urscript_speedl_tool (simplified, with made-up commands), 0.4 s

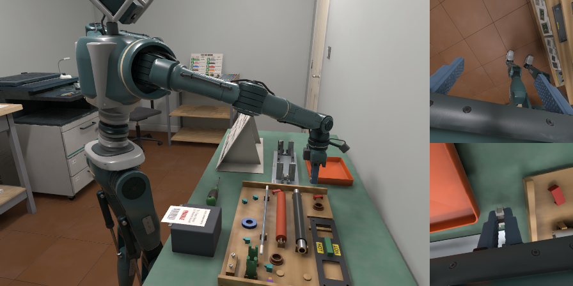R 347 494 941, 0 100 0, -20 0 -98, 11. L -287 263 1549, 0 100 0, 62 0 -78, 110. Base. Camera 532, 0 35 94, 100 1 0

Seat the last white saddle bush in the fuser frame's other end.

right: speedl(in_tool([-0.068, -0.076, -0.116, 0.00, -0.01, 0.02]), a=5)
right: rq_move(255)
left: speedl(in_tool([0.000, 0.000, 0.000, 0.00, 0.00, 0.00]), a=5)
left: rq_move(0)
set_base([0.000, 0.000, 0.000])
